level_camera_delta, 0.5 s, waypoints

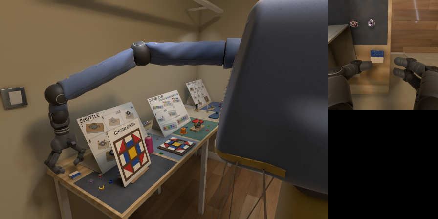R -453 517 782, 1 100 1, -61 1 -80, 50, tips 0 -37 160, 15 35 161, -15 35 162. Base. Camera 579, 0 29 96, 100 0 0

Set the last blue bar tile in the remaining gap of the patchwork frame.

R502517510499498502501t500500500i500500500m500500500 B500500500
